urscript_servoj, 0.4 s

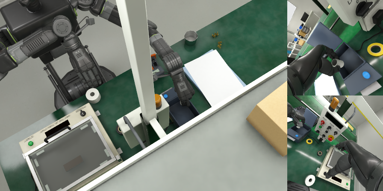R joints 128 8 -84 93 -94 95 -95, 432 68 401, 0 0 -100, 100 0 0, 96, tips 15 -12 123, 21 106 124, 4 106 125, -13 107 122, -28 104 102. L joints 60 37 -27 70 42 -75 -5, 652 382 140, 3 13 -99, -98 17 -1, 22, tips 15 -28 124, 23 -64 125, 6 -65 125, -10 -41 57, -21 -40 52. Torso joints 252. Camera 1069 19 1401, -39 16 -91, 52 85 -8
servoj([2.2259, 0.1318, -1.4737, 1.6269, -1.6319, 1.6627, -1.6527]) # right
rq_move(0) # right
set_thumb([0.015, -0.012, 0.123]) # right
set_index([0.021, 0.106, 0.124]) # right
set_middle([0.004, 0.106, 0.125]) # right
set_ring([-0.013, 0.107, 0.122]) # right
set_little([-0.028, 0.104, 0.102]) # right
servoj([1.0397, 0.6540, -0.4727, 1.2268, 0.7373, -1.3062, -0.0796]) # left
rq_move(196) # left
set_thumb([0.015, -0.028, 0.124]) # left
set_index([0.023, -0.064, 0.125]) # left
set_middle([0.006, -0.065, 0.125]) # left
set_ring([-0.010, -0.041, 0.057]) # left
set_little([-0.021, -0.040, 0.052]) # left
set_torso([0.252])

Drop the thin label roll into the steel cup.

servoj([2.2253, 0.1336, -1.4739, 1.6275, -1.6323, 1.6622, -1.6536]) # right
servoj([0.8120, 0.9028, -0.3020, 1.4523, 0.9504, -1.3378, -0.1353]) # left
rq_move(236) # left
set_thumb([0.017, -0.042, 0.119]) # left
set_index([0.022, -0.057, 0.123]) # left
set_middle([0.005, -0.057, 0.122]) # left
set_ring([-0.010, -0.042, 0.057]) # left
set_little([-0.021, -0.041, 0.051]) # left
